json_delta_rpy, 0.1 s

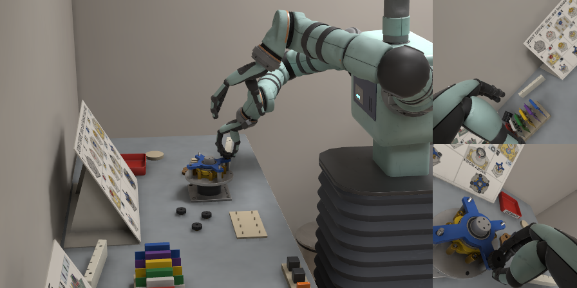R 390 -283 116, 1 0 -100, 78 -62 1, 19, tips 8 24 104, 17 56 105, 4 54 105. L 436 238 405, 0 0 -100, -100 0 0, 81, tips 13 10 103, 18 -89 104, 3 -90 105. Base. Camera 645 1689 859, -10 -94 -34, -99 11 0

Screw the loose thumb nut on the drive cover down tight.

{"right": {"grip": 0.07, "thumb": {"thumb_x": -4.7, "thumb_y": -2.4, "thumb_z": 0.2}, "index": {"index_x": -0.2, "index_y": 1.6, "index_z": 1.0}}, "base": {"forward": 0.0, "left": 0.1, "turn_left": 0.0}}
